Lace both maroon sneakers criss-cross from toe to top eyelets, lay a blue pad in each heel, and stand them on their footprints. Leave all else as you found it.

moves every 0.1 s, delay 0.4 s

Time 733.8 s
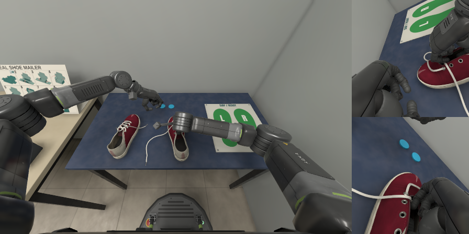C549 R504637343505600502486499599007t517531606i518563608m506543573r490540566l479539560e583592301 L472614360505600493412501452005t517468606i518438608m506457574r490460566l479461560e398558295 E500546

R502505498m500500503
hold
hold
R502505497499500501500t500499501m500500504
R502505497500501501500t500502501i500498501m500500503
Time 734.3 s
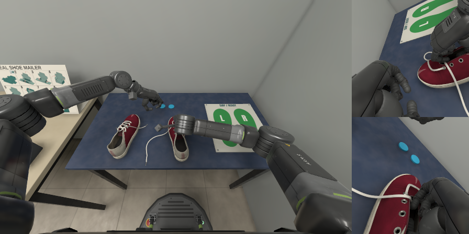C549 R504637343504600505485496599007t517531606i518563608m506543573r490540566l479539560e584592300 L472614360505600493412501452005t517468606i518438608m506457574r490460566l479461560e398558295 E500546

R502505497500501501500t500502500i500499500m500500502l500500499
Rt501504498i501497498m500500499r500500497l500500497
Rt501504498i501496498m500500497l501500497
Rm500500497r500500497
R502504497499500500500m500500497r500500497l501501498
R502504497498500500500m500500497l500500498
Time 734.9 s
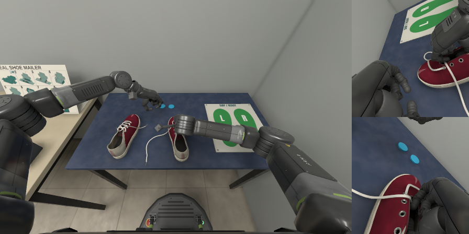C549 R504637343503600505486495599006t517532607i518562608m507544572r490540566l478539560e585593300 L472614360505600493412501452005t517468606i518438608m506457574r490460566l479461560e398558295 E500546

Rt500501500m500500497r500500497l500500498
Rr500501497l500500498
R502502499i500500501m500499500r500501498
Rt499499501m500499502r500502500
Ri499501501m500499504r500501502l500500501
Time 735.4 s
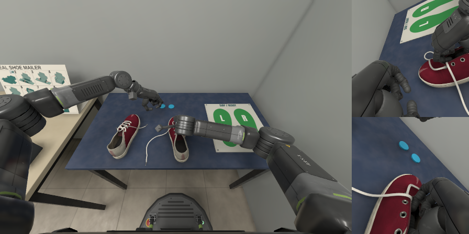C549 R505638343503600504485497599000t518536605i519558606m507545567r490540561l479540556e585593299 L472614360505600493412501452005t517468606i518438608m506457574r490460566l479461560e398558295 E500546

Rt500501500i500499500
Rt500502500i500498500m500500502r499500500
R502500499m500501500r500501498l500501499
R503497498500501499500t500502500l500501498
R503494497t500502500i500498500m500500499r500501498
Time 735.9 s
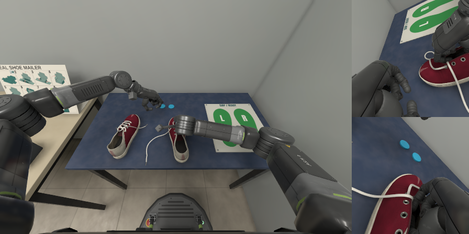C549 R505638343503600503485497599000t518537605i519558607m507544565r490541560l479540554e585593299 L472614360505600493412501452005t517468606i518438608m506457574r490460566l479461560e398558295 E500546

R502491497500502500500
R502489498t500500501i500499500m500500501
R500487499499501500500r500499501l501500501
R500489499498500499500t500501500m500500502l501499501
R500494499i500499500m500500502r500499502l501499502
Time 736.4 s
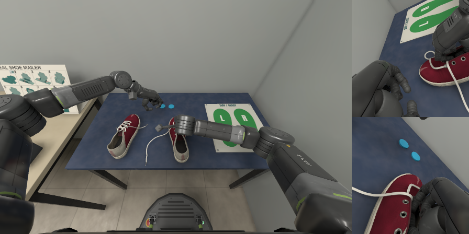C549 R505637342504600503486498599000t518539605i519556607m507544565r490542559l478541553e585593299 L472614360505600493412501452005t517468606i518438608m506457574r490460566l479461560e398558294 E500546

Rr500500501
Rt499500501i500499501m499499508r500499507l500499506
Rt499500501i500499501r500499506l500499505
R501496499t500499501i500500501m500500502r500500502l500500502
R501484500500499501500t500490510i498509510m500501501r500500501l500500501
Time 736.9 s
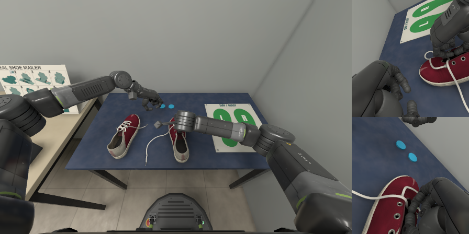C549 R505633342505600501488499599000t518540605i519555607m507544567r490541560l479540554e584591300 L472614360505600493412501452005t517468606i518438608m506457574r490460566l479461560e398558294 E500546

R503472502500497501500t500467519i496532518
R507471506500490501500t499454516i496547514m500500502e514482503
R511480508499484501500t498460506e522482499
R514487510498481502500t498477498i501518498
R514491511498481503500i501507498
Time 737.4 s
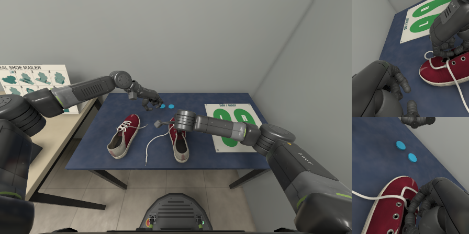C549 R505631342505600501487500599000t518538609i518556611m506543572r490541565l478539559e584590301 L472614360505600493412501452005t517468606i518438608m506457574r490460566l479461560e398558294 E500546

R514492511498481503500
R513492511498480503500
R513492511498480502500
R513492511499481502500
R513492510499481502500
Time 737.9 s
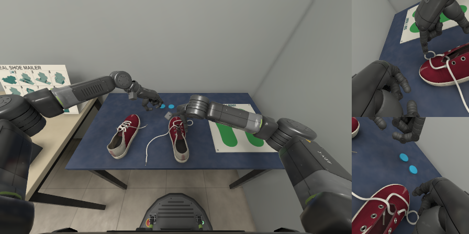C549 R510622346502600500463501593069t516489623i515603624m506543574r490540566l478539559e594583300 L472614360505600493412501452005t517468606i518438608m506457574r490460566l479461560e398558294 E500546

R513492510498480503500
R513492511498480503500
R512492511499481503500
R511492510499482502500
R509493508499484502500
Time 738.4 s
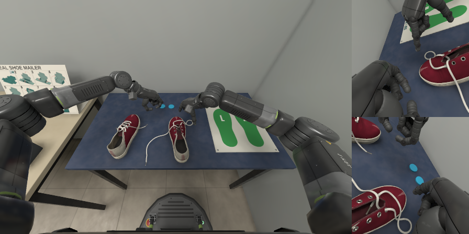C549 R516618352499600497434502575072t515488623i515606624m506543574r490540566l478539559e601578298 L472614360505600493412501452005t517468606i518438608m506457574r490460566l479461560e398558294 E500546

R507495505499489501500
R504497503499493501500
R502498501
R501499499500499500500
hold
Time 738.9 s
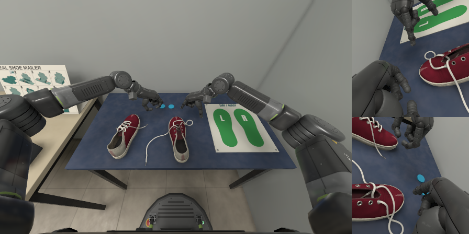C549 R521615358496600493414500551072t515488623i515606624m506543574r490540566l478539559e602576298 L472614360505600493412501452005t517468606i518438608m506457574r490460566l479461560e398558294 E500546

hold
hold
R498500497500504499500t500511502i500494502
R495502495501508498500t500515501i500489502e503496499
R492503492501513498500t500515498i500489502
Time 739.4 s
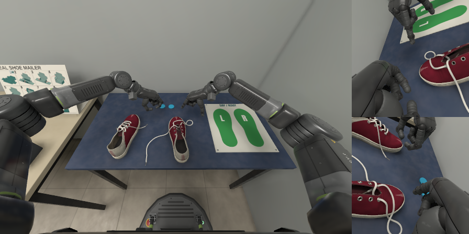C549 R523614359496600492411500546072t515488623i515606624m506543574r490540566l478539559e601576298 L472614360505600493412501452005t517468606i518438608m506457574r490460566l479461560e398558294 E500546

R490504490501516498500t500511493i500488498
R488505489500518497500t500511485i500490492
R487506489501518497500t501510485i500489487
R487505489501519497500t501511489i501489484
R487506488501519497500t501512495i501490489
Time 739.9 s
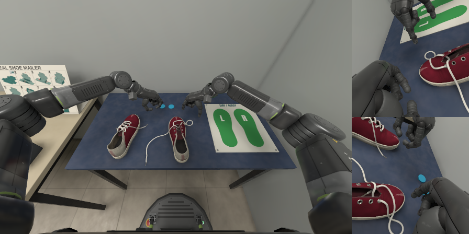C549 R521615357497600493416501554052t515502624i515596626m506543574r490540566l478539559e602575298 L472614360505600493412501452005t517468606i518438608m506457574r490460566l479461560e398558294 E500546

R487504489501520497500t500510498i501490495
R487505489501519497500t501511499i501491499
R488505489501519497500t501507500i502488500
R488506489501519497500i501495500
R488505489500519497500t500502500i500495500e479504509
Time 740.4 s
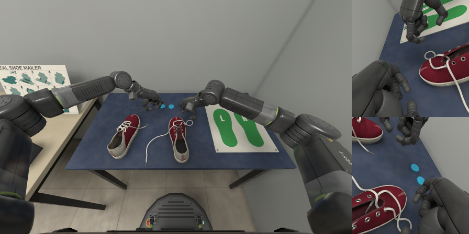C549 R515619352500600495437504578026t517519607i516577609m506543574r490540566l478539559e600577299 L472614360505600493412501452005t517468606i518438608m506457574r490460566l479461560e398558294 E500546

R487506489500519497500t499496500e477504509
R488509490501518498500t500497499i501495499m500500498r500500498l501500498e477506508
R490514490501516498500t500501500i500498500m499500500r500500501l501500500
R495519492501510498500m500500501r500500501
R499519494500504499500t500504500m500500501r500500501l500500501
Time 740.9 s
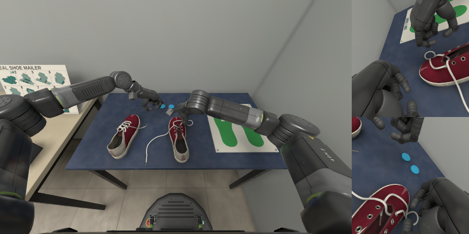C549 R509622347504600495466506594009t518530607i518565608m506543574r490540566l478539559e592580302 L472614360505600493412501452005t517468606i518438608m506457574r490460566l479461560e398558294 E500546

R501514496500501500500t500501499i500498499
Rt501502498i501496498m500500497r500500497l500500498
Rt500499500i500499500m500501500r499500500l500501500
Rt500502500i500498500m500500499r500500499l500500499
Rt500501501i500502501m500500502r500500502l500500501
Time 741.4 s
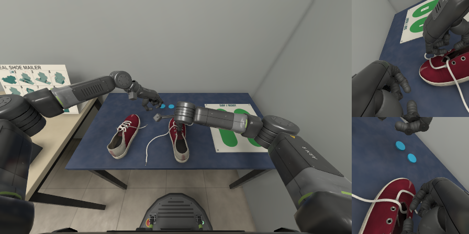C549 R505629343506600495488505599007t517531606i518562608m506543574r490540566l479539559e584584304 L472614360505600493412501452005t517468606i518438608m506457574r490460566l479461560e398558294 E500546

R501502498r500500501
R501507497500502500500
R501511496
R501511496
R501508497500501500500
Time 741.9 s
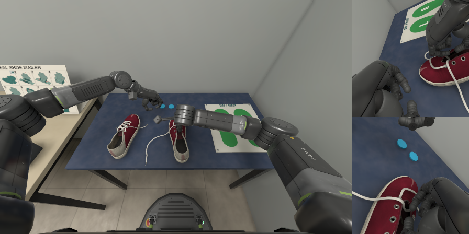C549 R505631343506600495488505599004t518533606i518560608m506543573r490540566l479539559e584585303 L472614360505600493412501452005t517468606i518438608m506457574r490460566l479461560e398558294 E500546

R501507498
R501506498
R501503499
Ri499500500
hold
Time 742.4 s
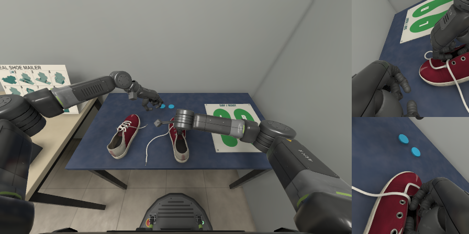C549 R506636341506600495490506599005t518533606i518561608m506543574r490540566l479539559e584588302 L472614360505600493412501452005t517468606i518438608m506457574r490460566l479461560e398558294 E500546

hold
hold
hold
Ri500501501m500500502
hold
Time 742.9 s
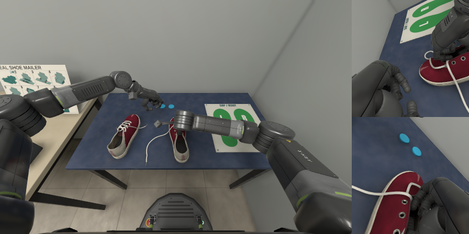C549 R505637342505600495490505599004t518533606i518561607m506543573r490540566l479539559e583588302 L472614360505600493412501452005t517468606i518438608m506457574r490460566l479461560e398558295 E500546

hold
Rm499501502
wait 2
Rm500501503
hold
Ri500500499
hold
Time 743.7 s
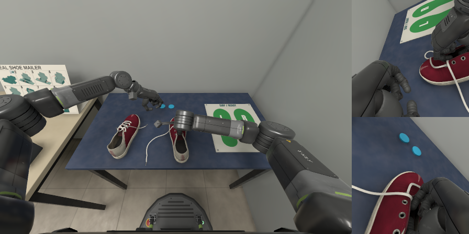C549 R506637341506600495490505599005t518533606i518562608m506543573r490540566l479539559e583589302 L472614360505600493412501452005t517468606i518438608m506457574r490460566l479461560e398558295 E500546

hold
hold
hold
Rm500500503
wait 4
Rm501500502
hold
hold
Rm500500501
hold
hold
hold
Rm499501501
hold
hold
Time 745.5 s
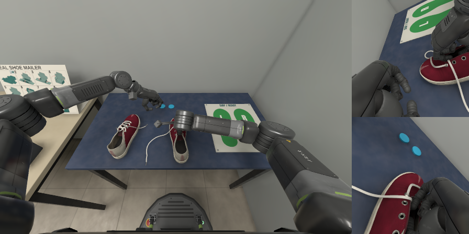C549 R506637341506600495490506599005t518533606i518562607m507543574r490540566l479539559e583589302 L472614360505600493412501452005t517468606i518438608m506457574r490460566l479461560e398558295 E500546

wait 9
Rm500500502
hold
hold
hold
R501493499
R501485499500499500500t499496500i499503500
R502479501500497500500t499491501i499508500
R504479503499494501500t498487501i498513500m500500499
R508482506499489502500t498486503i497516504e516485500
R512485509499484503500t497484511i498517513
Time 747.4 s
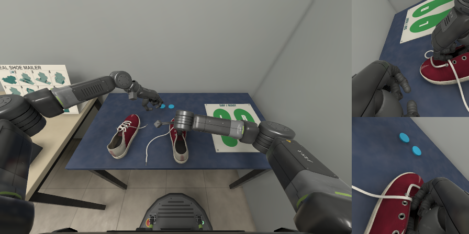C549 R506636341506600495490506599005t518533606i518562607m506543575r490540566l479539559e583588302 L472614360505600493412501452005t517468606i518438608m506457574r490460566l479461560e398558295 E500546

R514488510499481503500t499484515i499518517
R514489510499480503500t500481513i500514512
R513489510500480503500t501481507i501512505
R513488511500481503500t502485502i500509500
R513488511499481504500t500492499i500510498
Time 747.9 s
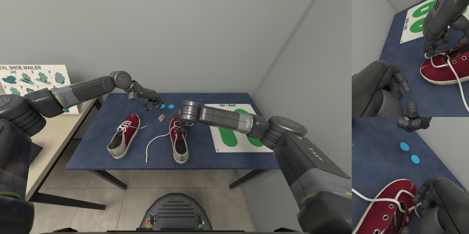C549 R508628344505600494476507597031t515516611i515581613m506543575r490540566l479539559e589582302 L472614360505600493412501452005t517468606i518438608m506457574r490460566l479461560e398558294 E500546

R513489511499480504500t499496499i500506498
R514489511499480503500
R513489511500480503500
R513489511500481503500
R513489510499481503500
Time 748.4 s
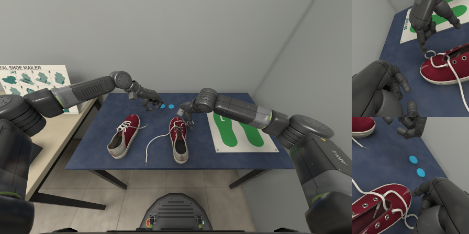C549 R514623350501600494445506583068t516490624i515602625m506543575r490540566l479539559e599578299 L472614360505600493412501452005t517468606i518438608m506457574r490460566l479461560e398558294 E500546

R511490509499482503500
R509491507500485503500e498495503
R506494505500489502500
R505495503500493501500
hold
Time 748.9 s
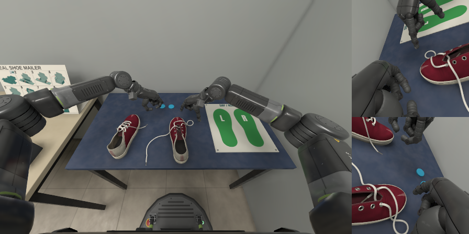C549 R520618356498600493420503560072t515488623i515606623m506543575r490540566l479539559e603575298 L472614360505600493412501452005t517468606i518438608m506457574r490460566l479461560e398558294 E500546

hold
hold
hold
hold
hold
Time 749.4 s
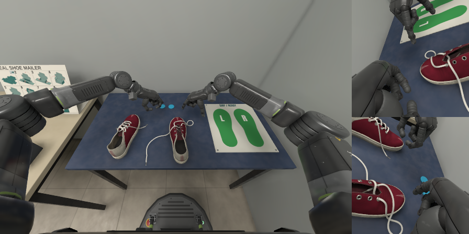C549 R523615358496600492411500545072t515488623i515606623m506543575r490540566l479539559e602573299 L472614360505600493412501452005t517468606i518438608m506457574r490460566l479461560e398558294 E500546

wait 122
L506502499496500497500
L512505498492500494500
L519509498489500491500
L522511498487499489500
L524513497486499488500
L525513497485499488500
L525513497485500487500e525522509
